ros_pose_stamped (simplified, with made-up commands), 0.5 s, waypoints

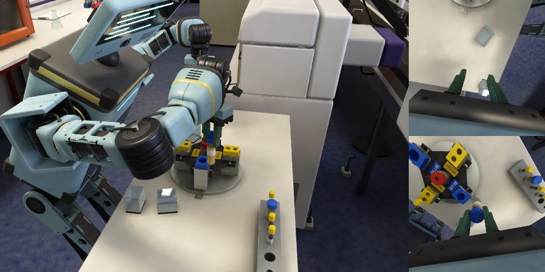R 450 -93 212, 1 -1 -100, 85 -52 1, 27. L 330 327 196, 0 -1 -100, -100 0 0, 48. Base. Camera 575 -911 727, -15 84 -52, 98 18 1
right_pose: {position: {x: 0.4497, y: -0.0934, z: 0.2125}, orientation: {x: 0.872, y: 0.490, z: 0.000, w: 0.006}}
right_gripper: {position: 0.0272}
left_pose: {position: {x: 0.3298, y: 0.3269, z: 0.1961}, orientation: {x: 0.705, y: -0.709, z: 0.001, w: 0.003}}
left_gripper: {position: 0.0479}
base: {forward: 0.0000, left: 0.0000, turn_left: 0.000}

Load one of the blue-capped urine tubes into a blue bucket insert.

right_pose: {position: {x: 0.4156, y: -0.0523, z: 0.1990}, orientation: {x: 0.872, y: 0.490, z: -0.003, w: 0.002}}
right_gripper: {position: 0.0213}
left_pose: {position: {x: 0.3298, y: 0.3268, z: 0.1961}, orientation: {x: 0.705, y: -0.709, z: 0.002, w: 0.003}}
base: {forward: 0.0001, left: 0.0000, turn_left: 0.000}
